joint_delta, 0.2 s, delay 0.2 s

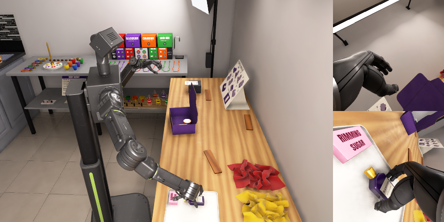R joints 42 75 -80 70 146 -45 -127, 427 -470 24, 27 -6 -96, 23 97 0, 60, tips 13 3 105, 20 75 105, 5 76 106, -8 34 55, -18 33 50. L joints -14 33 53 125 114 -67 -42, 378 352 382, 63 -53 -57, -44 37 -82, 32, tips 12 -18 104, 18 -61 105, 4 -62 105, -11 -62 102, -23 -64 91. Torso joints 857. Base. Camera 163 -1297 1037, 14 85 -51, 98 -18 -3

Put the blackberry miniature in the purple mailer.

R500500500501499501501487t500506500i500492500m500492500r500500499l500500500 L500500499500500500500500t500500500i500500500m500501500l500500500 B500500500
